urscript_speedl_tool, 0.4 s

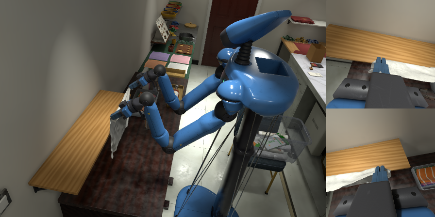R -142 797 1366, -77 62 14, 18 0 98, 2. L -202 796 1041, -77 63 14, 18 0 98, 2. Base. Camera 1247, 4 57 82, 100 -7 0

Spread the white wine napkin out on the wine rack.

speedl(in_tool([-0.032, -0.080, 0.024, 0.00, -0.10, 0.00]), a=5) # right
rq_move(242) # right
speedl(in_tool([-0.033, -0.082, 0.024, 0.01, -0.10, 0.00]), a=5) # left
rq_move(244) # left
set_base([0.000, 0.000, 0.000])
